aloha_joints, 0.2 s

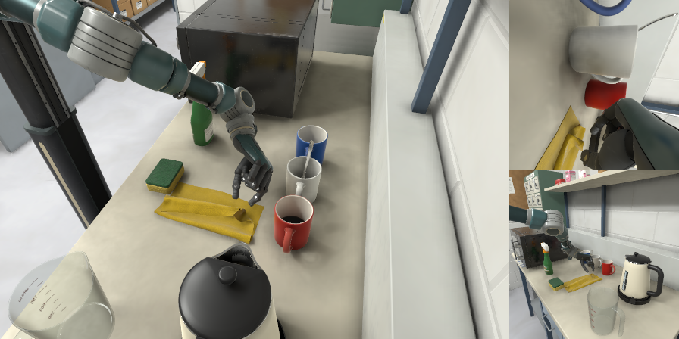R joints 75 11 -125 62 -139 87 -108, 615 -197 51, -19 -76 -62, 97 -25 1, 14, tips 15 26 125, 15 68 126, 7 44 72, -10 40 65, -21 39 59. Torso joints 889. Camera 779 -685 621, -20 70 -69, 96 27 -1
[1.309, 0.195, -2.188, 1.076, -2.420, 1.524, -1.884, 0.15, 0.015, 0.026, 0.125, 0.015, 0.068, 0.126, 0.007, 0.044, 0.072, -0.010, 0.040, 0.065, -0.021, 0.039, 0.059, 0.889]

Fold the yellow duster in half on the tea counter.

[1.342, 0.220, -2.142, 1.103, -2.381, 1.577, -1.814, 0.14, 0.015, 0.027, 0.125, 0.015, 0.067, 0.126, 0.007, 0.044, 0.073, -0.010, 0.040, 0.066, -0.021, 0.039, 0.059, 0.889]
